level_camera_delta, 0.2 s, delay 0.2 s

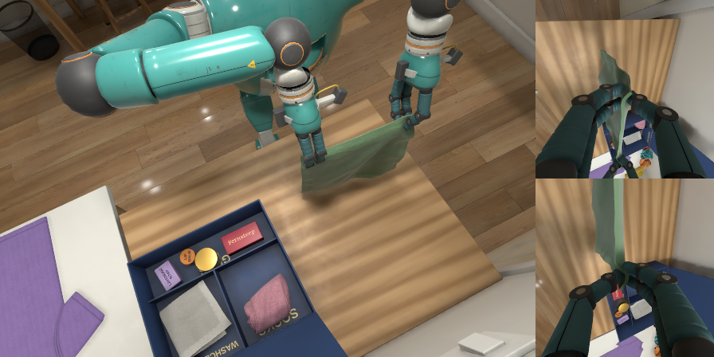R 29 586 287, 15 93 -33, 33 -36 -87, 0, tips 0 -9 146, 12 5 146, -12 7 148. L 225 587 358, 2 92 -39, 31 -37 -87, 0, tips 0 7 147, 12 -6 147, -12 -6 147. Base. Camera 852, -9 92 38, 100 9 0

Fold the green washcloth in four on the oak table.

R514528462502500501500t500514494i500493497m500487495 L515530463502499500500t500485493i500510495m500511495
